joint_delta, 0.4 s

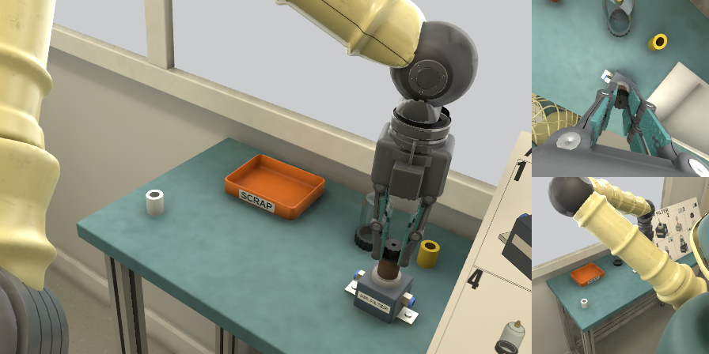R joints 130 -6 -81 130 58 -63 89, 330 -617 910, -1 0 -100, -36 -93 1, 20. Torso joints 459. Camera -217 -425 1353, 84 -4 -54, -2 -100 5

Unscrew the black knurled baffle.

R617526573500406596071480
